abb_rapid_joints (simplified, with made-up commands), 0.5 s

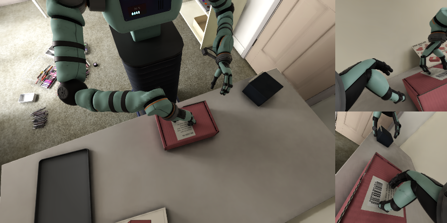R joints 53 32 -50 97 78 -74 20, 478 -7 886, 0 0 -100, 45 89 0, 47, tips 13 10 104, 18 69 105, 4 69 106. L joints -7 42 -18 132 10 -27 65, 415 176 934, 53 -53 -66, -79 -3 -61, 61, tips 12 -2 105, 18 -76 105, 3 -76 106. Torso joints 270. Base. Camera 656 -141 1473, -38 15 -91, 36 93 0
T_ROB_R: MoveAbsJ [53.0,32.0,-50.1,97.3,78.2,-74.0,19.6], v10, fine, tool0;
T_ROB_R: g_MoveTo 46.8;
T_ROB_R: Set_thumb [12.8,9.5,104.4];
T_ROB_R: Set_index [17.7,68.9,105.0];
T_ROB_R: Set_middle [3.9,68.9,105.7];
T_ROB_L: MoveAbsJ [-6.8,41.8,-17.7,131.9,9.7,-27.2,65.0], v10, fine, tool0;
T_ROB_L: g_MoveTo 61.2;
T_ROB_L: Set_thumb [12.4,-2.4,104.6];
T_ROB_L: Set_index [17.7,-76.0,105.5];
T_ROB_L: Set_middle [3.4,-76.3,105.6];
Set_torso [270.0];
Set_base [0.0,0.0,0.0];

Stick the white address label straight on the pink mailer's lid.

T_ROB_R: MoveAbsJ [52.9,33.0,-50.4,100.6,78.0,-75.3,22.6], v30, fine, tool0;
T_ROB_R: g_MoveTo 47.1;
T_ROB_R: Set_thumb [12.9,9.6,104.4];
T_ROB_R: Set_index [17.7,69.1,105.0];
T_ROB_R: Set_middle [3.5,69.1,105.3];
T_ROB_L: g_MoveTo 60.7;
T_ROB_L: Set_thumb [12.5,-2.5,104.6];
T_ROB_L: Set_index [17.7,-76.3,105.5];
T_ROB_L: Set_middle [3.4,-76.5,105.6];
